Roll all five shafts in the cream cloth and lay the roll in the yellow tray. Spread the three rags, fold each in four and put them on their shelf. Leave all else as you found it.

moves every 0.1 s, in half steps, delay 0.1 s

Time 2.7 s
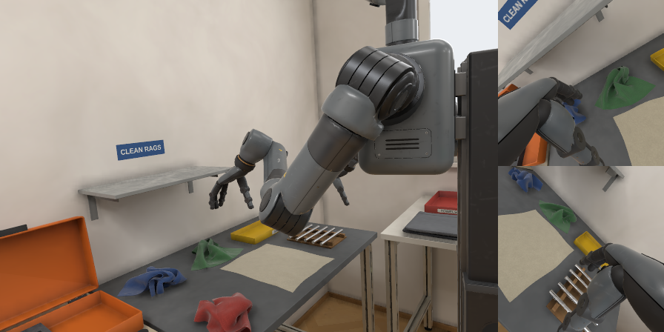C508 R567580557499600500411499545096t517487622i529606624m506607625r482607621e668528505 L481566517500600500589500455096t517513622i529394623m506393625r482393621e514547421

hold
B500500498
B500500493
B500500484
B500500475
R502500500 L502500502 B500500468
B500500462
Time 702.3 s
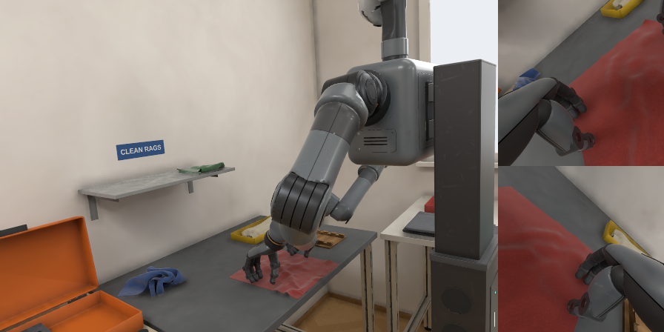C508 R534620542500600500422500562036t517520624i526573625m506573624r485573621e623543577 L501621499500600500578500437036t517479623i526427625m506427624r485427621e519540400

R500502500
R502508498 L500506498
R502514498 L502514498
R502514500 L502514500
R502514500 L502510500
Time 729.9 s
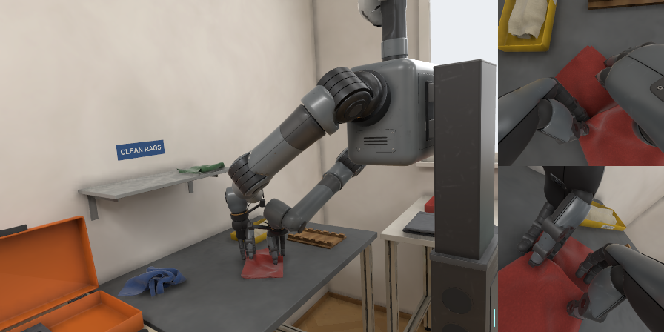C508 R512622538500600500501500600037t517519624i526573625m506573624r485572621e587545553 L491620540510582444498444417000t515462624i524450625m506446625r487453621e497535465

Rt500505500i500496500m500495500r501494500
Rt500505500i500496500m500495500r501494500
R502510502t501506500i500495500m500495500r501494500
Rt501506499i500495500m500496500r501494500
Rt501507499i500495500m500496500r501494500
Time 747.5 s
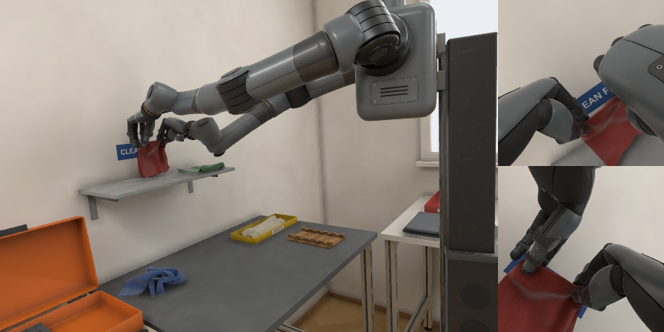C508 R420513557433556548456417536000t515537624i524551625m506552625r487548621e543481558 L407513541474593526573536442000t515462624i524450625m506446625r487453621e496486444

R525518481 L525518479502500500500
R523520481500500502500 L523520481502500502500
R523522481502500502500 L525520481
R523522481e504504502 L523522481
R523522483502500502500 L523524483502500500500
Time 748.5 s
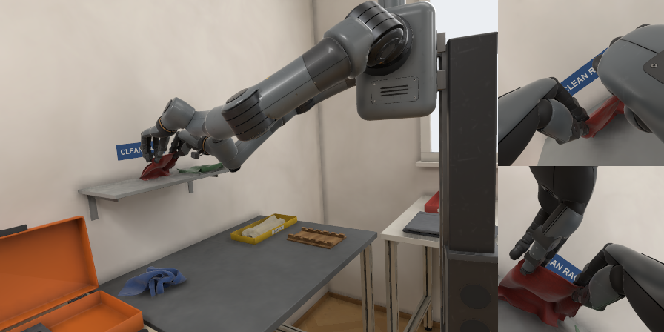C508 R432525547431554549458416534000t515537624i524551625m506552625r487548621e546487559 L419526531472592528572540443000t515462624i524450625m506446625r487453621e500499427

R521526483 L521528485502500502500
R521526483502500502500 L521526483
R521526483 L521526483
R521524485 L521526483502500502500
R521522483502500502500e500508494 L521526483
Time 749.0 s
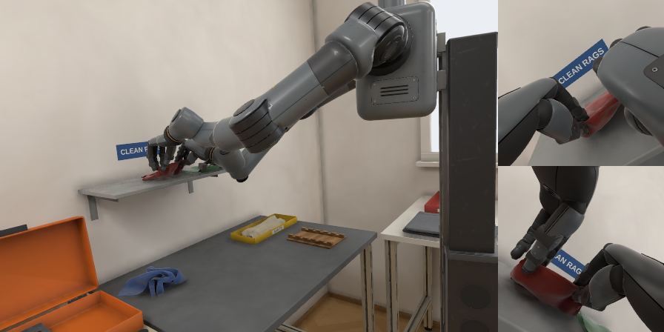C508 R437532542430552550460415533000t515537624i524551625m506552625r487548621e547491558 L425533526471591529571541443000t515462624i524450625m506446625r487453621e505506422

R521522483 L521522485504500504500
R519516485502500502500 L517518485506500506500
R512510491502500502500 L512510493
L504504498
L500502500
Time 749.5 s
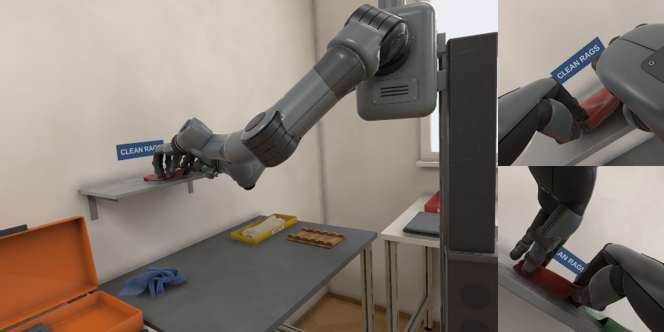C508 R442536538429550551461413531000t515537624i524551625m506552625r487548621e548493557 L429537523468589532570545444000t515462624i524450625m506446625r487453621e509511418

R498500502
hold
hold
hold
Rt505530487i499482492m500491495r500501500 Lt506471487i499516493m500509496r500498500
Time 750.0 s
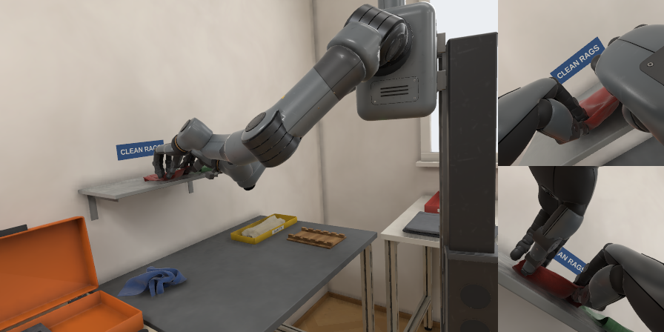C508 R442536539429550551461413531000t515537624i524551625m506552625r487548621e548493557 L429537523468589532570545444000t515462624i524450625m506446625r487453621e509511418

Rt503515494i500498499m500500498r499508501 Lt504486494i500504497m500501498r499493500
Rt502498499i501509500m500510499r499512501 Lt503503499i501490500m500492499r499486500
Rt501491500i501512500m500510499r499514500 Lt502510500i501486501m500489500
Rt501489501i501515500m500511500r499510500 Lt502513501i501485500m500490500r499492499
Rt500492500i501508499m500506500r499506499 Lt500509501i501492500r499494500
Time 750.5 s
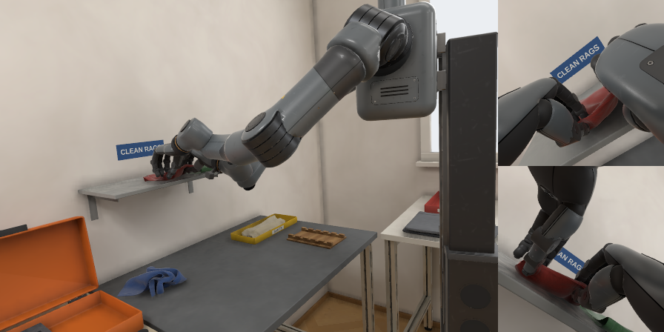C508 R441536539429550551461413531016t517530624i525563625m506563624r486563621e548493557 L429538523468589532570545444017t517469623i525437625m506436624r486439621e509511418

Rt500498500i500502499 Lt500503500i500498499m500499500
Rr500501500
Lt500499500i500501500
hold
R504498498 L500496498
R506494496 L502492496
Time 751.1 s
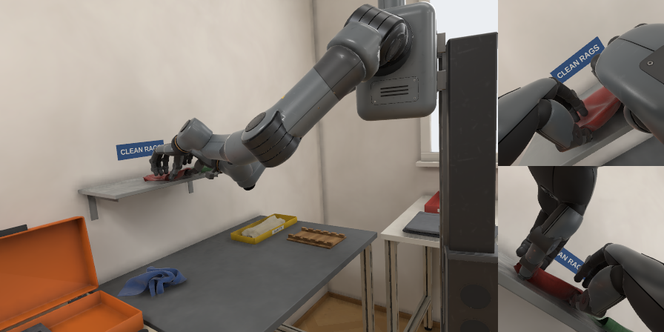C508 R442536539429550551461413531021t517528624i525565624m506566624r486565621e548493557 L429537523468589532570545444020t517472624i525435625m506435624r486435621e509511418

R510490492 L504484492
R516486489 L506478490
R514486489 L506478492
R508492494
hold
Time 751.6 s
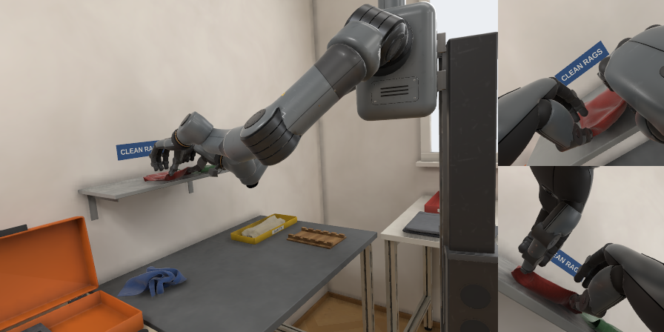C508 R445533536429550551461413531021t517528624i525565624m506566624r486565621e548492559 L430533521468589532570545444020t517471624i525435625m506435624r486435621e509509415

hold
hold
hold
hold
L502498500
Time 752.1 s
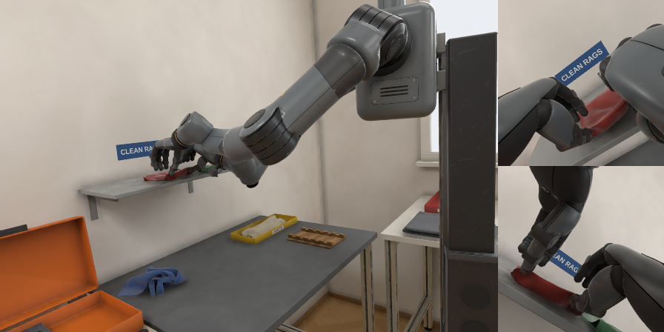C508 R445533537429550551461413531021t517528624i525565624m506566624r486565621e548492559 L430533521468589532570545444020t517471624i525435625m506435624r486435621e509509415

L502498500
L502498500
hold
R500500500
R502498498
R512490493498500498500 L502492496
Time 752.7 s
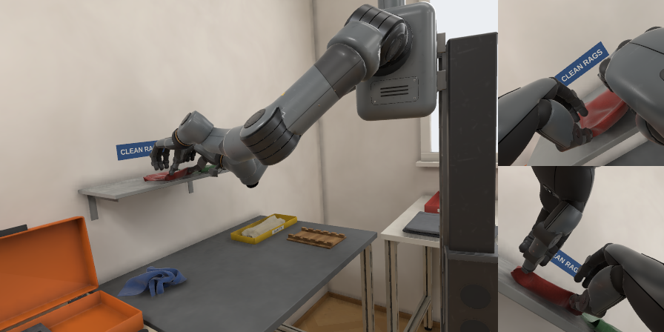C508 R445533536429550550461413531021t517528624i525565624m506566624r486565621e548492559 L430533521468589532570545444020t517471624i525435625m506435624r486435621e509509415

R523482487496500496500 L506486492498500498500
R531476485494500494500 L511480486496502496500e487478481
R537474488492500490500e507478530 L511474484494502496500e485472477
R532476493491500486500 L509474482494500494500
R526482499489502486500 L505476482492498492500
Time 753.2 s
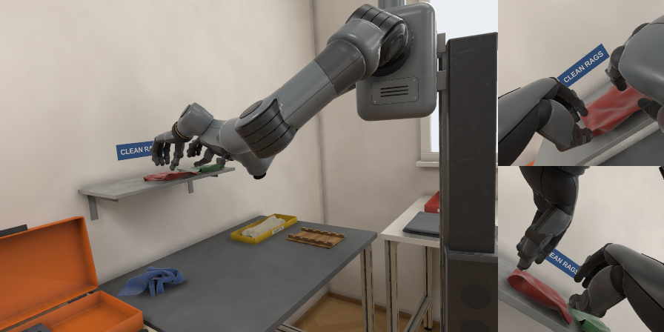C508 R453527533434558547454419536021t517528624i525565624m506566624r486565621e550487567 L433528518471591529571541443020t517471624i525435625m506435624r486435621e506504410

R520484505489502486500 L501480484492500492500
R518486507491502486500 L499484484490500492500
R518486507491502486500 L499486486490500492500
R520486505489502484500 L499486486490500492500
R520486505489502484500 L499488486490500494500
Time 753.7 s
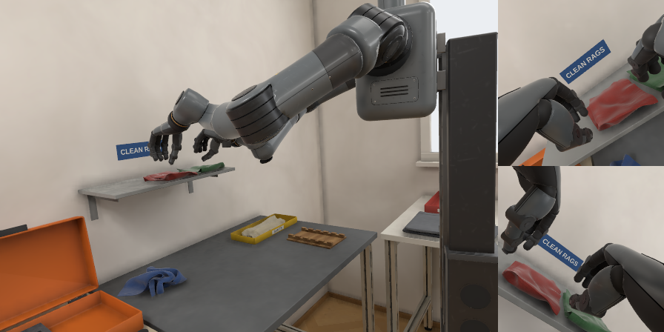C508 R459524534444572541444431545021t517528624i525565624m506566624r486565621e554485573 L433523513479595521574530440020t517471624i525435625m506435624r486435621e503497408

R520486507489502486500 L499488486490498494500
R520486507491502486500e511482520 L499488488492498492500
R520486507491500484500 L497488488492500492500
R518486507489502486500 L497490486490500494500
R518486507489502486500 L497490488490500494500
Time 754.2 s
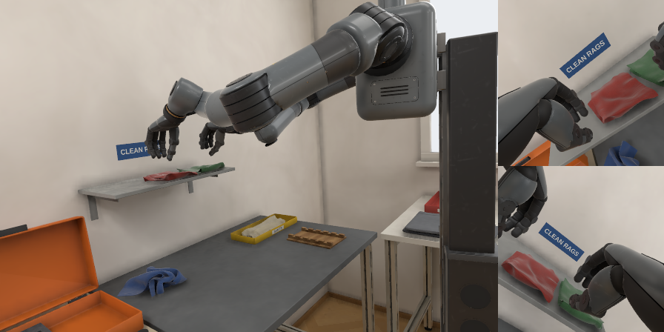C508 R464521536456583534435444552021t517528624i525565624m506566624r486565621e557481578 L432520509485598513576520438020t517471624i525435625m506435624r486435621e500492408

R516488505493500488500 L498492490492500494500
R512490505494500490500 L500492494496500496500
R508496502
R502498500498500498500
hold
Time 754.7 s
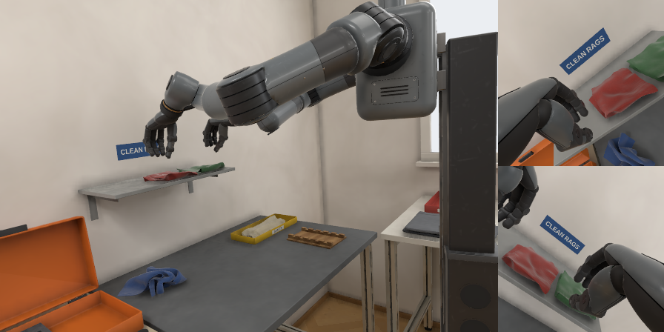C508 R467519537462588530431452554021t517528624i525565624m506566624r486565621e559480581 L432519508488599510577515438020t517471624i525435625m506435624r486435621e499490409

hold
R512502499498500498500t500498500i500502500m500502500r500502500 L505502482498496500500t500503500i500497500m500497500r500497500
R524504499496498496500 L512504462498494498500t500508500i501492500m500492500r499492500
R536508498494494492500m500501500 L521506441498490498500
R546510494492492490500e527494525 L525508425498486498500
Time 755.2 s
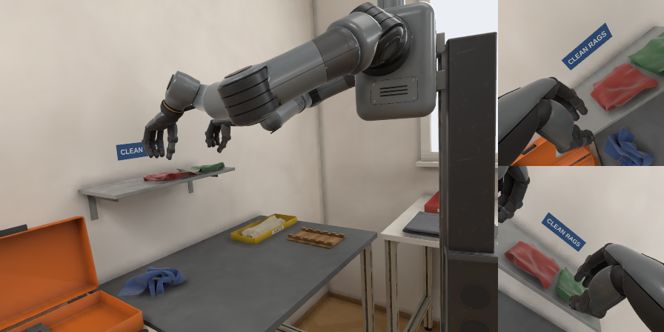C508 R472520537465590526428456554024t517527624i525567624m506567624r486567621e561480583 L434520500489599508580514441033t517478624i526428625m506428624r485428621e502490402

R556516494493490488500e533492529 L528512415498486498500
R560524495491488486500 L528516411498486498500
R554536494491488486500 L526524413498486498500e541482430
R548544494493488488500 L524534417498488498500
R542552494493488488500 L521546421498490498500
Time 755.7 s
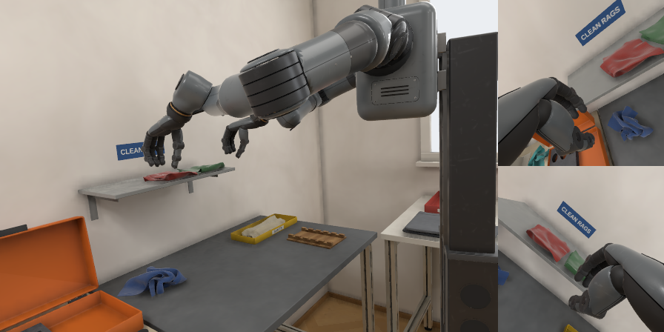C508 R487528535473595516418469549024t517526624i525567624m506567624r486567621e571481590 L442526476489599505587512452036t517479624i526427625m506427624r485427621e513487383

R538556494493488488500 L519550423500490498500
R536556496495488488500e527508513 L519552425500490498500
R538556496495488488500e526506511 L521552425498490498500
R538556494495488488500e524508509 L521552425498490498500
R536554496495488488500 L519552425500490498500
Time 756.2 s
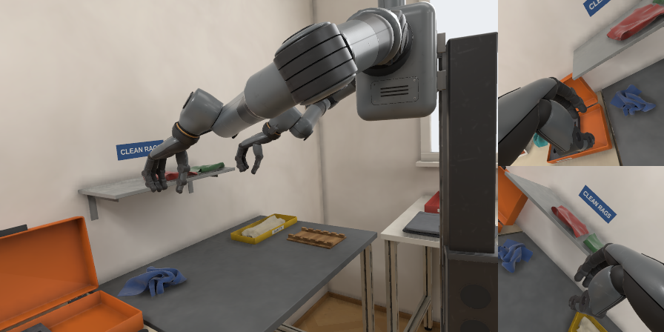C508 R498543533483598508410482540024t517526624i525567624m506567624r486567621e579484593 L447540455490599504591511460036t517479624i526427625m506427624r485427621e526483370

R530548495494488490500 L519550427500490498500
R526540495496490492500 L517544433498490500500
R520530497498494494500 L512534448498492500500
R514520499498496496500 L507524466
R506510500 L503512484
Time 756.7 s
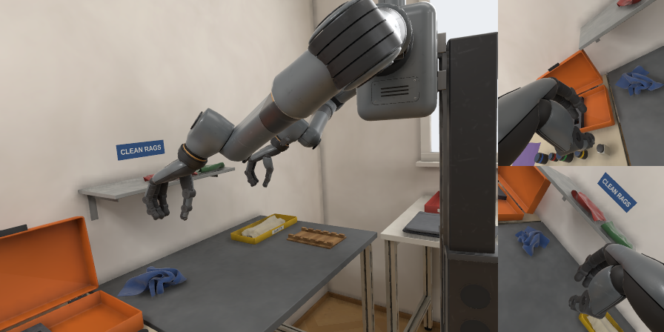C508 R504553531490599504406489533024t517526624i525567624m506567624r486567621e583486594 L451550440490599503594510467036t517479624i526427625m506427624r485427621e535480364

R500504502500500498500
hold
hold
L502500500 B500500498
B500500490
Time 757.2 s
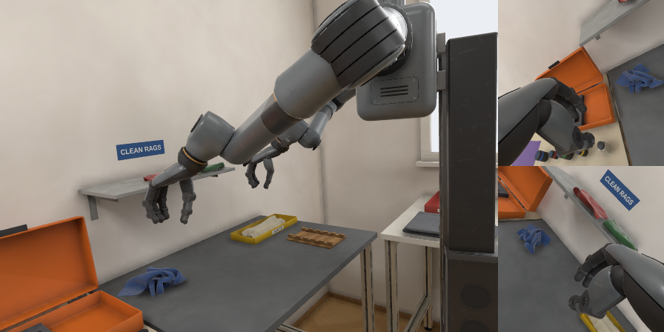C508 R504554532491599504406490533024t517526624i525567624m506567624r486567621e583486594 L451551439490600503594510467036t517479624i526427625m506427624r485427621e536480364

B500500475
R502500502 L500500504 B500500457
B500500443
B500500435
R504500504 L502498504 B500500434
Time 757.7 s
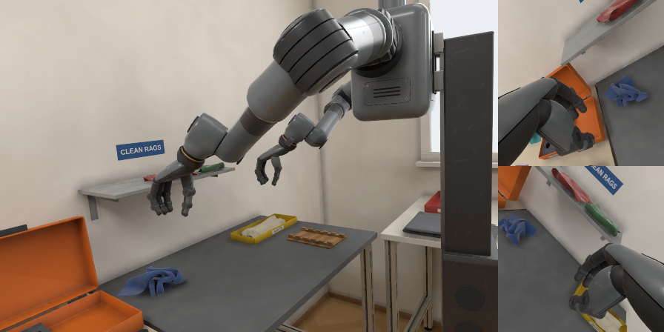C508 R516554547492599505413490548024t517526624i525567624m506567624r486567621e603486596 L448551465491600504587510452036t517479624i526427625m506427624r485427621e519480376

L502498502 B500500439
B500500449
R498498496 L500500496 B500500463
B500500480
L498500496
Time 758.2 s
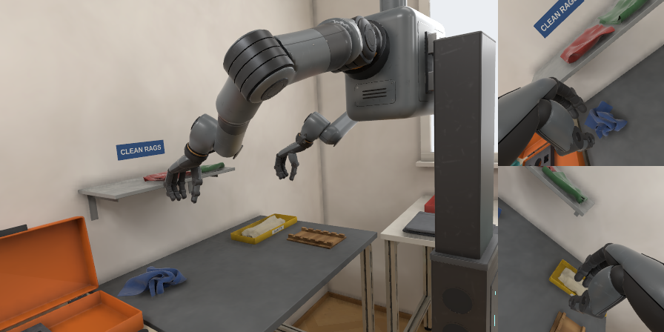C508 R531554562492599506423490562024t517526624i525567624m506567624r486567621e625486595 L450551493492600505578510438036t517479624i526427625m506427624r485427621e504480393

R496500498 L498500496
L498500496
R500500498
hold
hold
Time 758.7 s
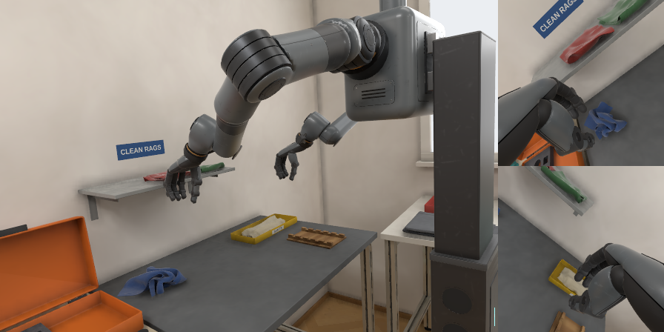C508 R530554561492599507422490562024t517526624i525567624m506567624r486567621e624486595 L449551491492600506578510438036t517479624i526427625m506427624r485427621e504480392

hold
hold
hold
R500504500 L500504500
R500514500e500514500 L500514500e500514500
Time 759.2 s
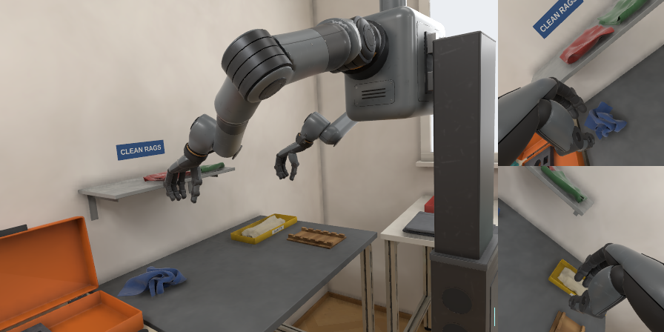C508 R530554561492599507422490562024t517526624i525567624m506567624r486567621e624486595 L449551491492600506578510438036t517479624i526427625m506427624r485427621e504480392

R500528500e500530500 L500528500e500528500
R500542500e500540500 L500542500e500542500
R500552500e500546498 L500552500e502550500
R500548500e500544498 L500548500e502546500
R500538500e500538500 L500538500e500540500
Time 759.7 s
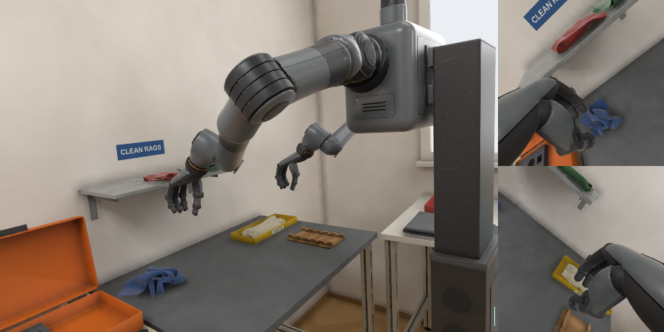C508 R530566561493600507422490562024t517526624i525567624m506567624r486567621e624497594 L449563491492600506578510438036t517479624i526427625m506427624r485427621e505491392

R500534500e500538500 L500536500e500538500
R502536500e500538500 L502536500e500536500
R502536500e500536500 L500534500e500536500
R500536500e500536500 L500536500e500536500
R500536500e500536500 L500536500e500536500
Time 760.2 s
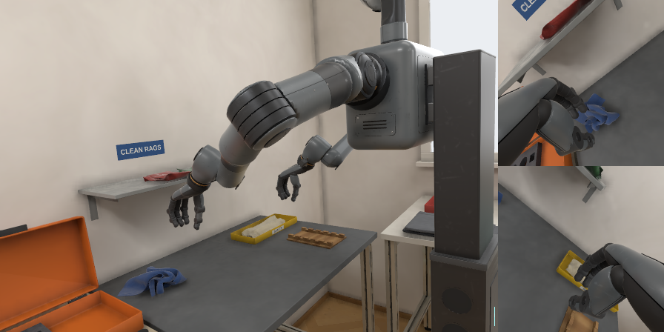C508 R530576561492599507422490562024t517526624i525567624m506567624r486567621e624507595 L449573491492600506578510438036t517479624i526427625m506427624r485427621e505502392

R500534500e500536500 L500534500e500536500
R500526500e500532502 L500528500e498528498
R500512500e500520502 Le498514498
hold
L502500500
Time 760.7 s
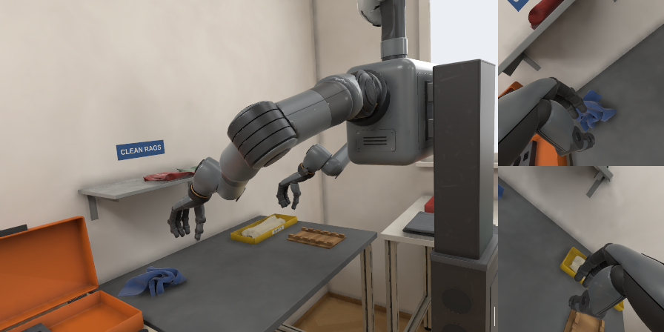C508 R530581561492599507422490562024t517526624i525567624m506567624r486567621e625514595 L449578491492600506578510438036t517479624i526427625m506427624r485427621e504507392

hold
hold
R500502500
R500508500e500506500 L500506500e500506500
R500518500e500518500 L500518500e500516500
R500532500e500532500 L500532500e500530500
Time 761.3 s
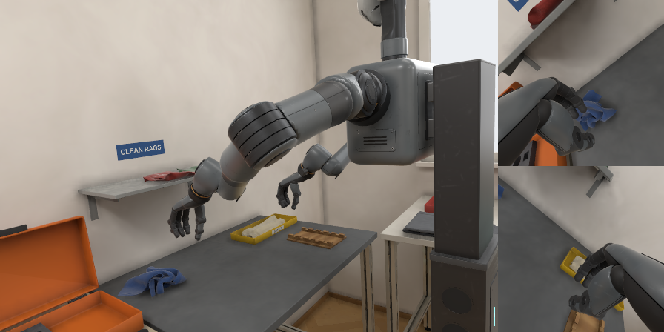C508 R530582561492599507422490562024t517526624i525567624m506567624r486567621e624515595 L449579491492600506578510438036t517479624i526427625m506427624r485427621e504509392

R500544500e500540500 L500542500e500544500
R500550500e500546498 L500550500e502550500
R500544500e500544498 L500546500e500544500
R500540500e500540500 L500540500e500540500
R500538500e500538500 L500538500e500540500
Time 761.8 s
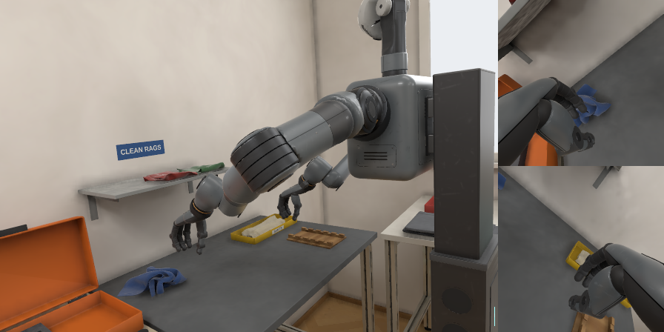C508 R530594561493600507422490562024t517526624i525567624m506567624r486567621e624527595 L449591491492600506578510438036t517479624i526427625m506427624r485427621e505521392

R500538500e500538500 L500538500e500538500
R500538500e500538500 L500538500e500538500
R500536502e500538500 L500538500e500538500
R500536500e500538500 L500538500e500538500
R502536500e500536500 L500534500e500536500
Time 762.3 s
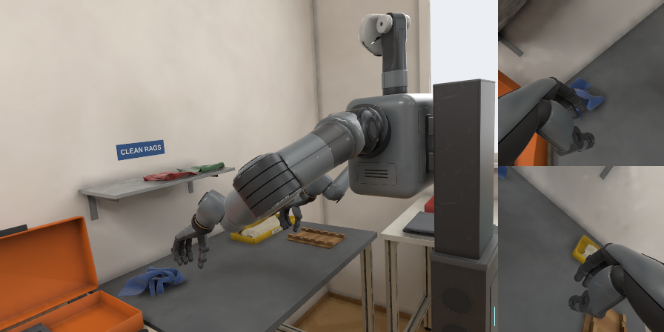C508 R530605561492599507422490562024t517526624i525567624m506567624r486567621e624538595 L449602491492600506578510438036t517479624i526427625m506427624r485427621e505532393

R502536500e500536500 L500534500e500534500
R500530500e500534502 L502532500e500532498
R500520500e500528502 L500522500e498522498
R500508500 Le498508498
hold
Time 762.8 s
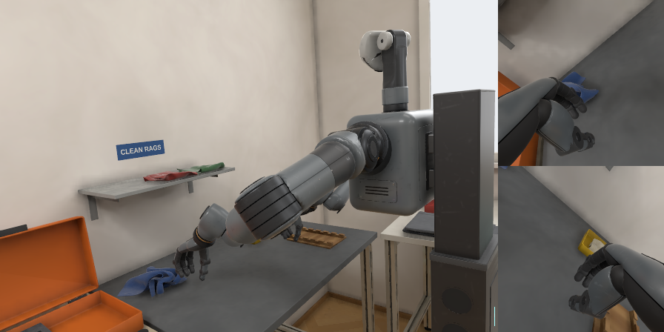C508 R530612561492599507422490562024t517526624i525567624m506567624r486567621e625545595 L449610491492600506578510438036t517479624i526427625m506427624r485427621e504539392

hold
hold
hold
L486498497502496502500i500501500
L472494497504490506500
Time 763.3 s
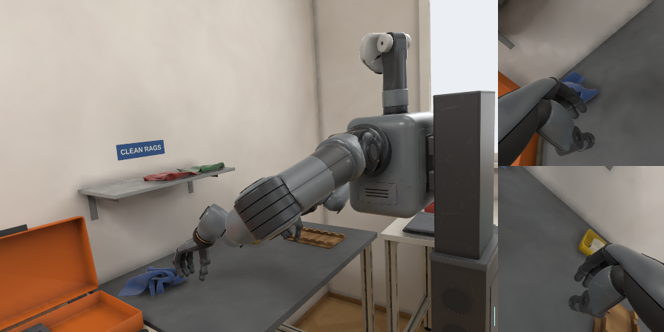C508 R530612561492599507422490562024t517526624i525567624m506567624r486567621e625545595 L448609491491599506579511439036t517479624i526427625m506427624r485427621e504539392

L460492496506484508500
L452490496508482510500
L448490494507482512500
L446490494507482512500
L446490496507482512500
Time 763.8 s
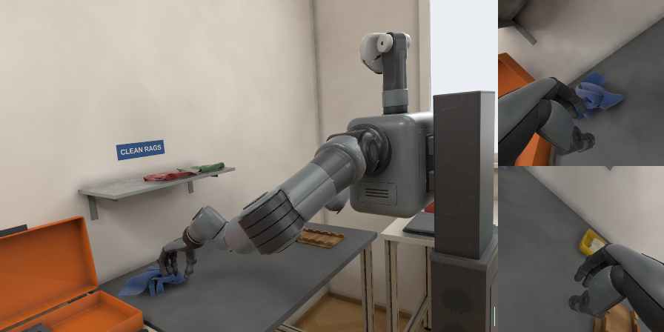C508 R530612561492599507422490562024t517526624i525567624m506567624r486567621e625545595 L435607490481598510586522453036t517480624i526428625m506427624r485427621e506547394

L446490496507480512500
L444492498505480512500
L442494504504480510500
L439500511502478506500
L439504519500478502500e474526557
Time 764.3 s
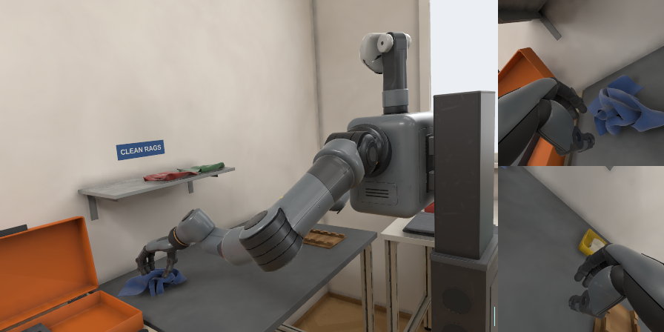C508 R530612561492599507422490562024t517526624i525567624m506567624r486567621e625545595 L419605490470595510591532472036t517480624i526428625m506427624r485427621e504557402

L439510525498480496500
L439512529498482494500
L441516530498482492500
L441516528498480490500
L447518526497482488500
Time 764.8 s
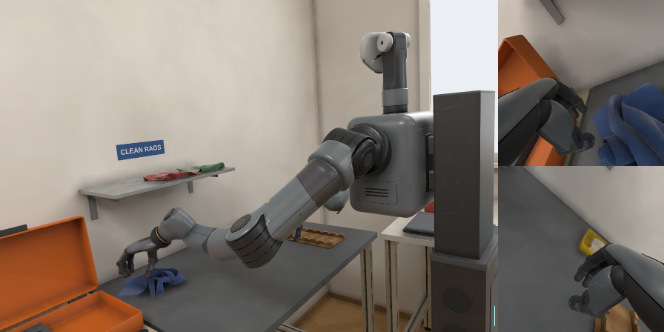C508 R530612561492599507422490562024t517526624i525567624m506567624r486567621e625545595 L401609498477597503597524491036t517480624i526428625m506427624r485427621e495562423

L457522522497486484500
L465524515499490480500
L474524509499494480500
L482520507499496484500
L488514505501496488500
